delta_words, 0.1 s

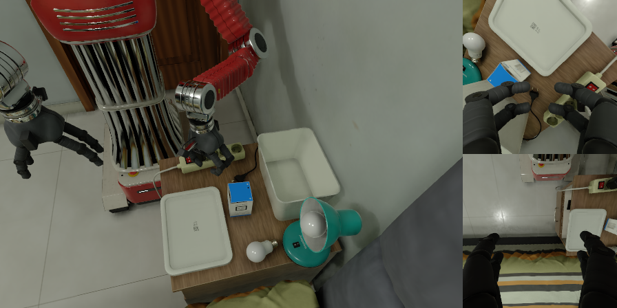R -362 514 366, 0 100 0, 97 0 23, 126, tips 18 -74 147, 18 74 147, -18 74 147, -18 -74 147. L -50 679 467, 12 98 -13, -78 17 60, 34, tips 18 28 131, 18 -22 131, -18 -22 131, -18 22 131. Camera 816, 1 80 60, 100 -1 0

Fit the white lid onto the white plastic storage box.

R right 0 tipaway 0 L left 28 down 23 near 9 tipaway 1 cw 9 tipleft 1 close 9t500495500i500503500m500503500r500496500
